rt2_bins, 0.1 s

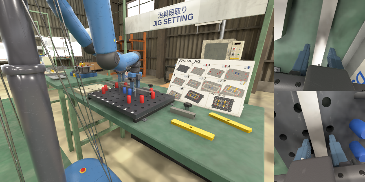R 439 -64 57, 0 0 -100, -100 1 0, 42. L 603 281 51, 0 0 -100, 100 9 0, 40. Base. Camera -186 -675 306, 70 66 -29, 69 -73 0

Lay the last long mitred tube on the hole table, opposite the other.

0 128 127 135 128 128 128 141 128 128 124 128 128 128 146 128 128 128
